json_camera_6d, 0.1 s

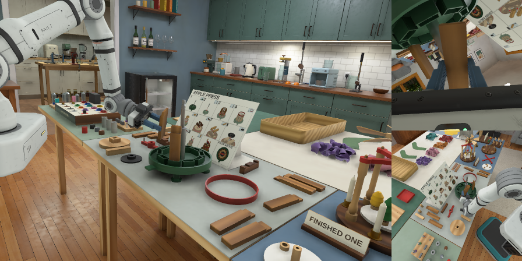R -137 -23 1060, 89 42 -20, 43 -57 70, 35. Base. Camera 428, 7 -96 -26
{"arm": {"position": [-0.137, -0.023, 1.060], "rotation": [-0.175, 0.705, 0.688, 0.431, -0.573, 0.697], "gripper": 0.035}, "base": [0.000, 0.000, 0.000]}

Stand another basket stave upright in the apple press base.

{"arm": {"position": [-0.132, -0.020, 1.029], "rotation": [-0.171, 0.873, 0.456, 0.175, -0.429, 0.886], "gripper": 0.025}, "base": [0.000, 0.000, 0.000]}
